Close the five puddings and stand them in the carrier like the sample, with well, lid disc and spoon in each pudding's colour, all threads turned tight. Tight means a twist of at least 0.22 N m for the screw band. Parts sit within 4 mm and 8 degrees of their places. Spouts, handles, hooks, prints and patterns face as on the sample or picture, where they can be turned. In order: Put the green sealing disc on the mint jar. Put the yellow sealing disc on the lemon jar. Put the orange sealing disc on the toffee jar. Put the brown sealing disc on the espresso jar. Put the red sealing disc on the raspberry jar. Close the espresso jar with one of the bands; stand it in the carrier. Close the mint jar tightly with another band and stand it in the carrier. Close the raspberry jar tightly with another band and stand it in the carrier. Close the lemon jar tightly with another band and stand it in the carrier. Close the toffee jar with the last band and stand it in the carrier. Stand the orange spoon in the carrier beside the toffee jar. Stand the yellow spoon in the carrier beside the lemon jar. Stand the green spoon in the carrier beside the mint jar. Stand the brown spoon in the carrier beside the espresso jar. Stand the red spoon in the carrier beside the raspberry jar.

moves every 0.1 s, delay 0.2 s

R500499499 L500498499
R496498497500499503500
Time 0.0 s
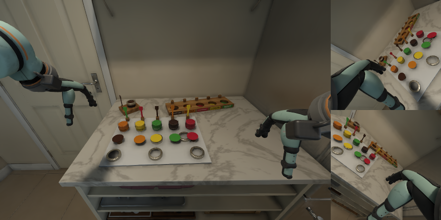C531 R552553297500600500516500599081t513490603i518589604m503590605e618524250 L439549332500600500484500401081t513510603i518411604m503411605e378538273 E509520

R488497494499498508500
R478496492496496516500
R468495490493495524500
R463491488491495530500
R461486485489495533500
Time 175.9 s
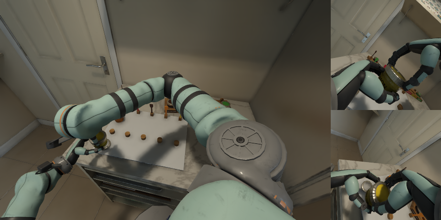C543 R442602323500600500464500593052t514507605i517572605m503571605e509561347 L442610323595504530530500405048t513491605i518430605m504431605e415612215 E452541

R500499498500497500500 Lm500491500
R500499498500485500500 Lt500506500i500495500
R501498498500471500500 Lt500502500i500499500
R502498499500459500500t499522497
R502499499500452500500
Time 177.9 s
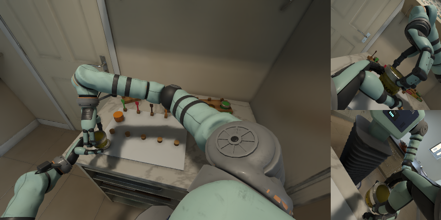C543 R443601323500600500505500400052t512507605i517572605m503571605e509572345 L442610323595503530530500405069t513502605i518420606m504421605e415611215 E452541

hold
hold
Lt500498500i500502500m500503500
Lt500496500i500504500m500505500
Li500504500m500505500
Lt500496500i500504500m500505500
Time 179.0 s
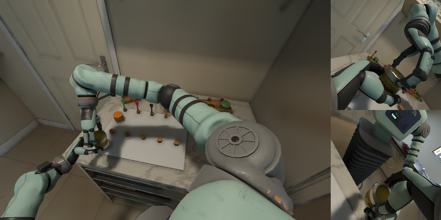C543 R442601323500600500505500400052t512507605i517572605m503571605e509572345 L442610323595504530530500405053t513495605i518427605m504430605e414611215 E452541

Lt500496500i500505500m499500500
Rt502522497 Li500505500m500499500
Lt499500500i500501500m500501500
Lt501486499i500509499m500506499
Lt502471493i500519496m500511497
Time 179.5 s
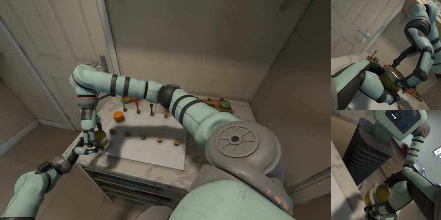C543 R442601323500600500505500400052t513507605i517572605m503571605e509572345 L442610323595504530530500405047t513491605i518432606m503432605e415611215 E452541

Lt504462488i499525493m500514496
hold
Lt504462487i499528492m500516496
hold
Lm501516496
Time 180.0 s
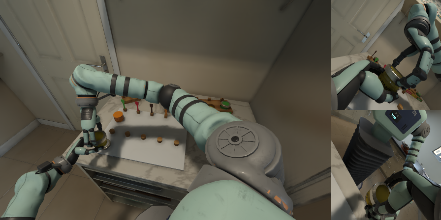C543 R442601323500600500505500400052t513507605i517572605m503571605e509572345 L442610323595504530530500405041t513488604i517433605m503435605e415612215 E452541

R501498499500502500500
R501498498500513500500
R501499498500525500500
R502499499500535500500e524515502
R501498499500541500500
R501498499500544500500
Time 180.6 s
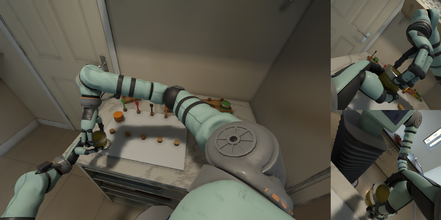C543 R442602323500600500479500402052t512507605i517572605m503571605e513574346 L442610323595504530530500405041t512488605i517434605m504435605e415612215 E452541

R501499498500545500500
R500499498500545500500e525505502
R500499498500544500500
R500498498500544500500
R501498498500543500500e507497502
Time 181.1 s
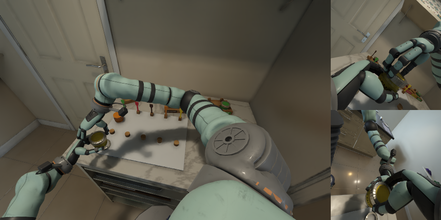C543 R442602323501600500414500449052t512507605i517572605m503572605e528579347 L442610323595504530530500405041t513488605i517434605m504435605e415612215 E452541

R501498498500537501500
R500498499501530501500
R500498499501524500500
R500498499500519500500t507522497i499485499m500491499
R500498499500512500500
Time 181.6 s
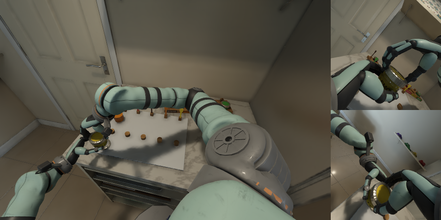C543 R442602323500600500401500515052t508508604i518572605m504572605e531577348 L442610323595504530530500404041t513488604i517434605m503435605e414612215 E452541

Rt511521498
Rt512521497
Rt513522497
Lt503471492i500521495m500512497
R501498499500497500500t514522497i497484498 Lt501490499i500507499m500504499
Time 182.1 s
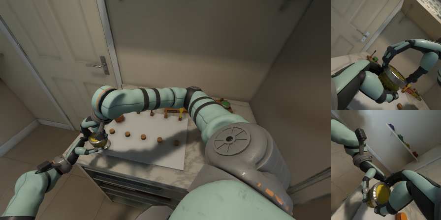C543 R442602323500600500404500527051t507508604i519571605m504572605e529576348 L442610323596504529529500404040t513488604i517434605m504435605e414611215 E452541

R501498499500494500500 Lt500501500i500499500m500499500
Li500498500m500498500
R501499498 Lt501501500i500497500m500497500
R500499498500500500500t501522497m500493499 Lt501500500i500497500m500497500
Lt501504500i500494500m500495500
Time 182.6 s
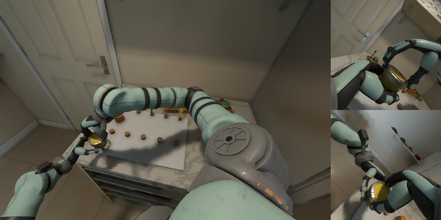C543 R442602323500600500402500522051t519508605i517572605m503570605e530576348 L442610323595504530530500404046t512491604i517433605m503434606e414611215 E452541

Rt497522497m500495499 Lt501509500i500490500m500490500
R501498498 Lt501512499i500488500m500489499
Rt497522497 Lt501508500i500493500
R502497499 L500498498t500502500i500498500m500496500
R506494502t497522497i500484499m501494499 L493498496
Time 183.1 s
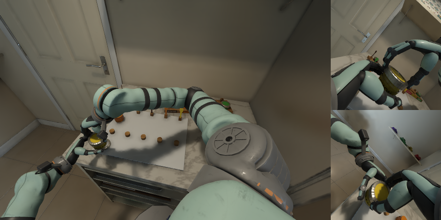C543 R442602323500600500402500522051t518508605i516572605m502570605e530576348 L442610323595504530530500405068t513502604i517420605m503422605e414612215 E452541

R513490507500501500500 L485499494t500498500
R528490517500502499500 L475499490
R541492526500503499500e549488501 L465498487t500499500
R548494531500504500500 L462498486
R551496532500504500500 L461498486
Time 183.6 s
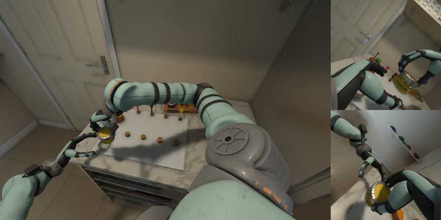C543 R451599328500600500403500524051t514508605i517572605m502570605e538573350 L433610320595504530530500405069t513501604i517420605m503420606e413611213 E452541

R552498533500505500500t499522497i500484498m502493499 L461498486
R551498533500507499500e558469480 L462498487
R551499533501508499500 L470499489
R551499532501509499500 L480499492
R545498528500509499500e533465474 L490498495
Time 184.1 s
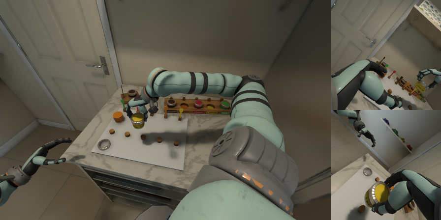C543 R481598349499600500406500535051t513507605i518571605m504570605e577555339 L410611313595504530530500405069t513501604i517420605m503420606e405606211 E452541

R538498523500508499500e527507479
R539499524500509500500
R546499529500512500500
R551499532500515499500
R552499532500517499500
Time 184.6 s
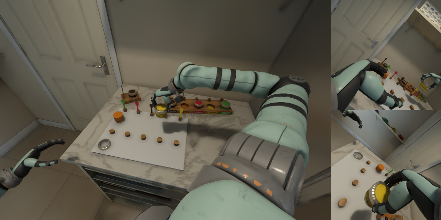C543 R502598362499600500413499549051t512507605i518571605m504570605e591553329 L408610313595504530530500405069t513501604i517420605m503420606e404605211 E452541

R552499531501517499500
R552499532500518499500
R552500532500520499500
R552500532500520499500
R552500533500520499500
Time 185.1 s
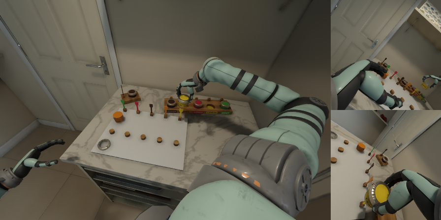C543 R530598381499600500432500573051t512507605i518571605m504570605e601562317 L408610313595504530530500405069t513501604i517420605m503420606e404605211 E452541

R553500532500521499500t503522497i499485499m500493499
R552501532500521499500
R552505531500521499500
R550511530500521499500
R546523528500520499500
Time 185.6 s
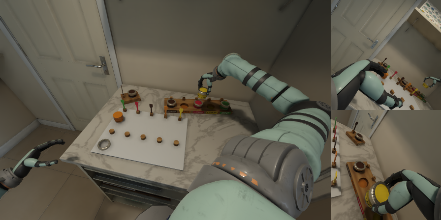C543 R558598399499600500463500593051t513507605i518572606m503570605e603563314 L408610313595504530530500405069t513501604i517420605m503420606e404605211 E452541

R539535523500518500500e491518508
R527546515500516500500
R516548508500513499500
R507537502500509499500
R502524498500506500500
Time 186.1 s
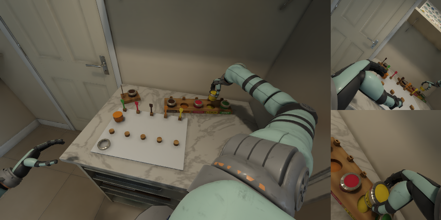C543 R578615412499600499495500600051t514507605i518572606m503570605e599568317 L408610313595504530530500405069t513501604i517420605m503420606e404605211 E452541

R500511497
hold
hold
hold
Rt500522497
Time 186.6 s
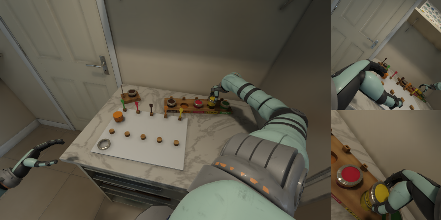C543 R580624413500600500503500600051t514507605i518572606m503570605e597574318 L408610312595504530530500405069t513501604i517420605m503420606e404605211 E452541

hold
hold
R499497498
hold
hold
R501503498500502500500
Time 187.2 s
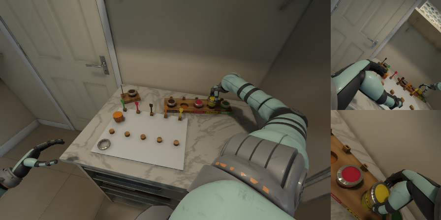C543 R579624413500600500503500600051t513507605i518572606m503570605e597574318 L408610313595504530530500405069t513501604i517420605m503420606e404605211 E452541

R501509497500504500500
R501512497500504500500
R501513498500503500500
R501511498
R500507498
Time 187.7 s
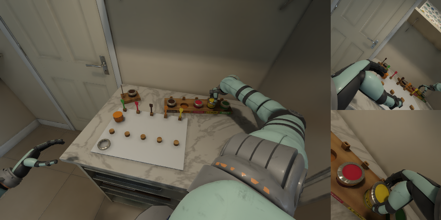C543 R580628412500600499507501600051t513507605i518572606m503570605e596576318 L408610313595504530530500405069t513501604i517420605m503420606e404605211 E452541

R500503498
hold
hold
hold
R500498499t502517498i500489499m500495499
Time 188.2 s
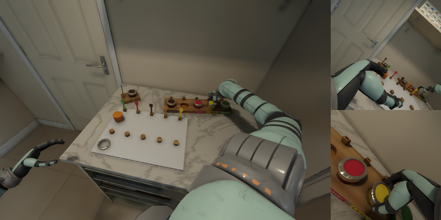C543 R580632412500600499508501600051t512507605i518572606m503571605e595578318 L408610313595504530530500405069t513501604i517420605m503420606e404605211 E452541

R500497499t501506500i500496500m500498500
Rt500499500i500501500m500501500
R500495499t500499500i500501500m500501500
R500488498t500499500i500502500m500502500
R498479497t500498500i500502500m500503500
R490467494501499500500t500495500i500506500m500506500
R480460489500498500500t500492500i500508500m500509500
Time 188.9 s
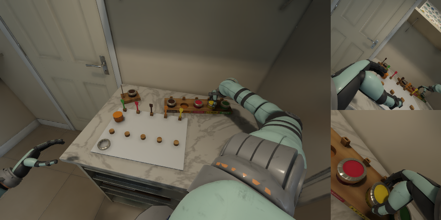C543 R580631412500600499508501600056t512505605i518573606m503572605e596577318 L408610313595504530530500405069t513501604i517420605m503420606e404605211 E452541

R465466481500497500500i499506500
R452477475500496500500
R446487472500496500500t500499500
R445494472499496500500
R444498472499496501500
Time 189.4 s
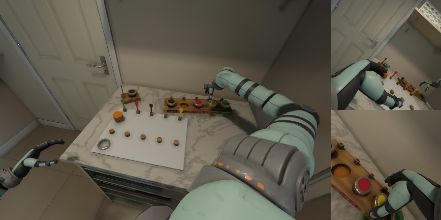C543 R565615405500600500504500600072t512497605i518582606m503581605e600568316 L408610313595504530530500405069t513501604i517420605m503420606e404605211 E452541

R444498472500495501500
R444498471500494501500
R444498471499495501500e483496520
R444498471499495501500e476499524
R444498471500494500500e473502525
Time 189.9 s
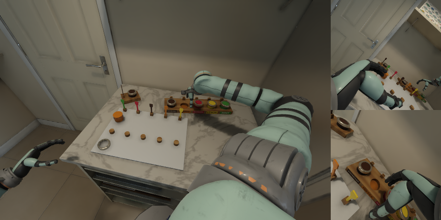C543 R532614389500600500495500600073t512497605i517582606m503582605e594564325 L408610313595504530530500405069t513501604i517420605m503420606e404605211 E452541

R444498472500494500500e469510525
R443498472499494501500e465522523
R443498471499494501500
R444498471500494501500
R444498471500494501500
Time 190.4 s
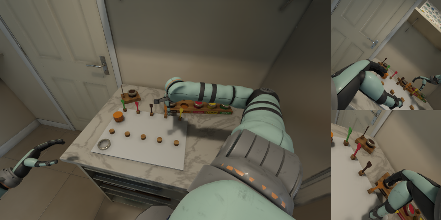C543 R504614376501600500486500599073t512497605i517582606m503582605e581569336 L408610313595504530530500405069t513501604i517420605m503420606e404605211 E452541

R444498471500494501500
R444498471500495500500
R445498472500495500500
R445498472500495501500
R445499471500495501500e442515495
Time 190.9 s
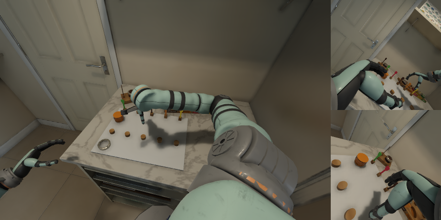C543 R473614361501600500476500597073t512497605i517582606m503582605e552582344 L408610313595504530530500405069t513501604i517420605m503420606e404605211 E452541

R445501471500495501500
R447506472500496501500
R453516475500497501500
R461524479500497501500
R477524487500498501500
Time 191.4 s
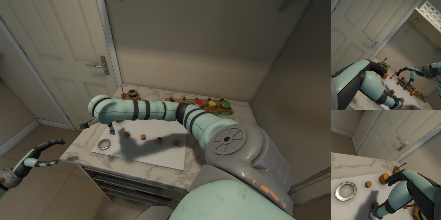C543 R443616347501600500467500595073t512497605i517582606m503582605e521589341 L408610313595504530530500405069t513501604i517420605m503420606e405605211 E452541

R491520495
R500512499
hold
hold
hold
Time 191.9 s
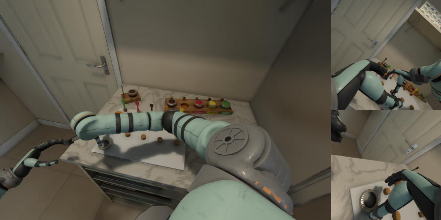C543 R431627341500600500465500594073t512497605i517582606m503582605e512593336 L408610313595503530530500405069t513501604i517420605m503420606e405605211 E452541

hold
hold
R501498500
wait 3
R501505500
R501512500500499500500
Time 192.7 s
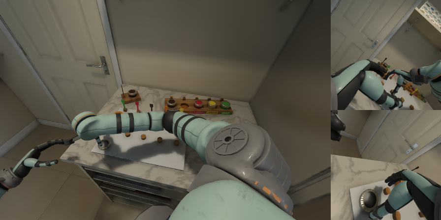C543 R431627341500600500465500594073t512497605i517582606m503582605e512593336 L408610313595503530530500405069t513501604i517420605m503420606e405605211 E452541

R502520499
R502526499
R501522499
R501516500
R501510500
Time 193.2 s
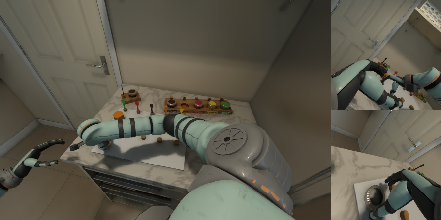C543 R431637341500600500464500593073t512497605i517582606m503582605e513596335 L408610313595504530530500405069t513501604i517420605m503420606e405605211 E452541

R501506499
R501503499
R501500499
hold
hold
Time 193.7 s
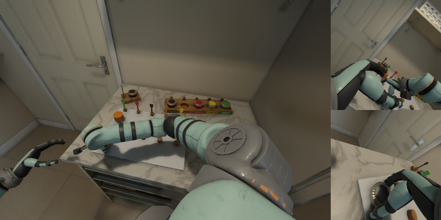C543 R431642342500600500464500593073t512497605i517582606m503582605e514598333 L408610313595503530530500405069t513501604i517420605m503420606e405605211 E452541

Rt500505500i500496500m500495500
hold
Ri500496500m500495500
Rt500504500i500497500m500495500
Rt500504500i500496500m500495500
Rt500504500m500495500
Rt500504500i501497500m500495500
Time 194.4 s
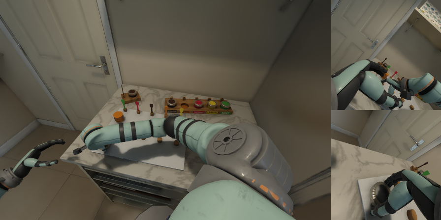C543 R431642341500600500464500593061t513503605i517576606m503575605e514598333 L408610313595503530530500405069t513501604i517420605m503420606e405605211 E452541

Rt500504500i501497500m500495500
Rt500499500i500496500m501500500
Ri500496500
Rt500506500i500498500m500498499
Rt501514500i500495500m500495499
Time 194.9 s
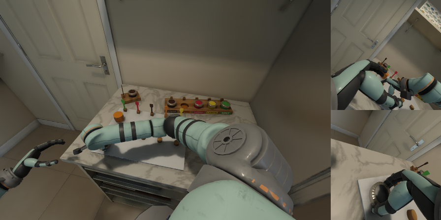C543 R431642341500600500464500593055t513504605i518572606m503571606e514598333 L408610313595503530530500405069t513501604i517420605m503420606e405605211 E452541

Rt501520499i500492500m500493499
Rt501518498
Ri499490499
Rm500493499
hold
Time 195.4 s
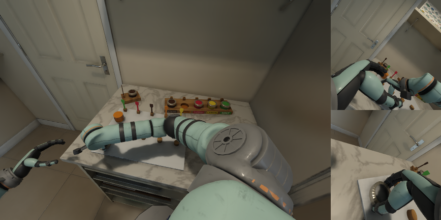C543 R431642341500600500464500593052t513507605i518572606m503571605e514598333 L408610313595503530530500405069t513501604i517420605m503420606e405605211 E452541

hold
R501489499500499500500e498494504
R501478500500496500500
R501463504500484500500
R503451511500471500500
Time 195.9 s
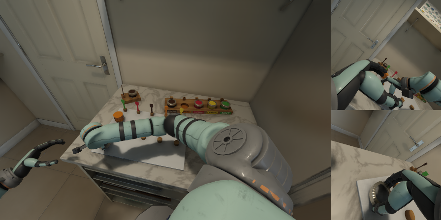C543 R431639341500600500463500593052t513507604i517572605m503571605e514597334 L408610313595503530530500405069t513501604i517420605m503420606e405605211 E452541

R506451525499460499500
R508459538499452499500
R510472548499450500500
R510485554499451501500t499516499
R510493557500456502500
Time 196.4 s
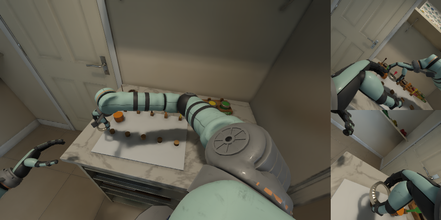C543 R434617354502600500413502549052t513507604i517572605m503571605e526581346 L408610313595504530530500405069t513501604i517420605m503420606e405605211 E452541

R509498556500461502500
R507503542501471501500
R505505524501484501500
R503503510501493500500
R502500502501497500500
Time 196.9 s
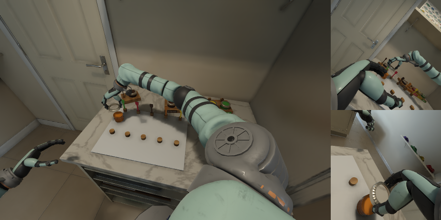C543 R438617381500600499402500482052t511507605i517572605m503571605e522575347 L408610312595504530530500405069t513501604i517420605m503420606e405605210 E452541

hold
R501498498
R500499498t502516499
R499505498500500498500
R499512499499500495500
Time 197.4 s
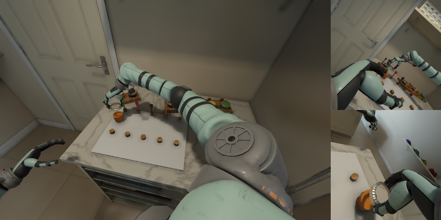C543 R439617383500600500403500477052t511507605i517572605m503571605e519575347 L408610312595504530530500405069t513501604i517420605m503420606e405605211 E452541

R499516499498501493500
R498518498498501493500
R498516499498500494500
R499511499499500496500
R500507498500500498500
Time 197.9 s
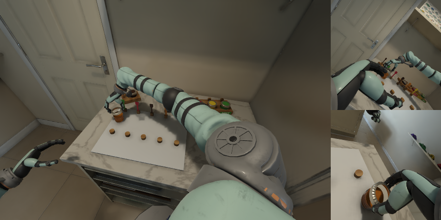C543 R438626383510599496403509478052t512507605i517572605m503571605e512575345 L408610312595504530530500405069t513501604i517420605m503420606e405605211 E452541

R502504498500500499500
R503502497
R504500497
R503500498502500503500
R503500498503500506500
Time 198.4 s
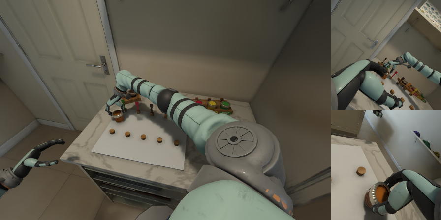C543 R439630383513599495403511478052t512507605i517572605m503571605e507575343 L408610312595504530530500405069t513501604i517420605m503420606e405605211 E452541

R504502497503500508500
R503503497503500509500
R502501498502500506500
hold
hold
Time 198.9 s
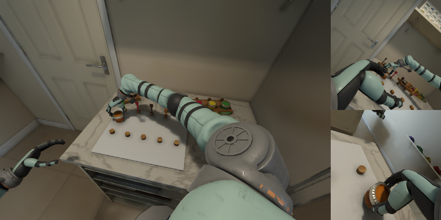C543 R439632383501600500402501478052t512506605i517571605m503570605e516580344 L408610312595504530530500405069t513501604i517420605m503420606e405605211 E452541

hold
hold
R500500499t500520498i500489500m501493499
R501501499500502500500t501522497i500488499m501492499
R501501499500514500500i500487499
R501501499500527500500t501522497
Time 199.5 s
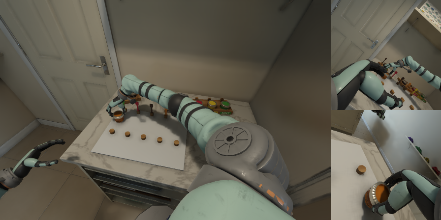C543 R439632383500600500402500478052t513506605i518571605m503570605e517581344 L408610313595504530530500405069t513501604i517420605m503420606e405605211 E452541

R501501499500537500500
R501501498500544500500
R501501498500546500500
R500501498500547500500
R500501499500547500500
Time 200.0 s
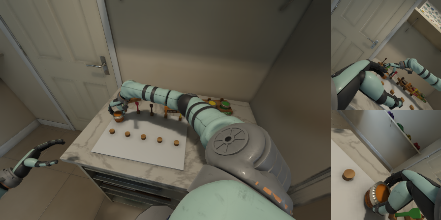C543 R439632383501600500405501531051t512507604i518571605m504571605e527582346 L408610313595504530530500405069t513501604i517420605m503420606e404605211 E452541

R500501499500547500500
R500501499500547500500t503522497
R500501499501547499500
R501501499501547499500
R501501499500546499500
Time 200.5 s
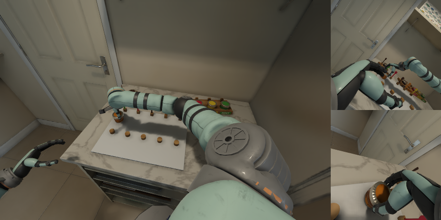C543 R439632383500600499463501593051t512507604i518571605m504570605e521585344 L408610313595504530530500405069t513501604i517420605m503420606e405605211 E452541

R501501499500539499500
R501502498501530499500
R501501498501517499500
R502501498500506500500
hold
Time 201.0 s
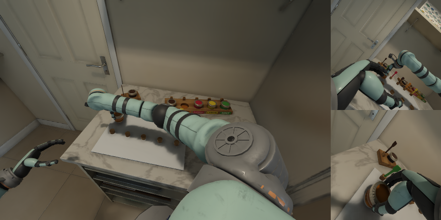C543 R439632383500600500537500593051t512507604i518571605m504570605e502587336 L408610313595503530530500405069t513501604i517420605m503420606e405605211 E452541

hold
R501493499e499495503
R501482499500496500500e504493506
R501466497500480500500e520494514
R502454494500463500500e535491521
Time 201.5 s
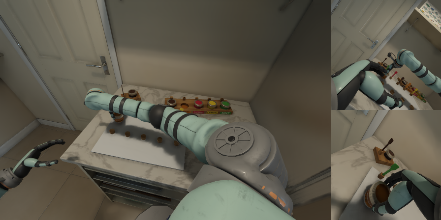C543 R439631383500600500542500591052t513507604i518571605m504571605e500586335 L408610313595503530530500405069t513501604i517420605m503420606e405605211 E452541

R503454489500453500500e541488523
R503457485500449500500
R502464481499448500500
R501469478499447500500
R501475474500447500500
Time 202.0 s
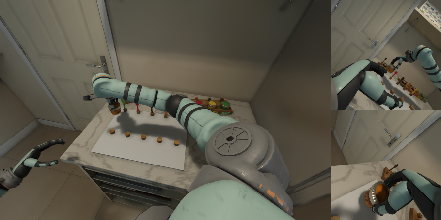C543 R440611379500600500475500597052t513507604i518571605m504571605e518581345 L408610312595504530530500405069t513501604i517420605m503420606e405605211 E452541

R502480471500447500500
R502485469499447500500
R502489468499448500500
R502492467499448501500e493505498
R501495466499447501500e484506497
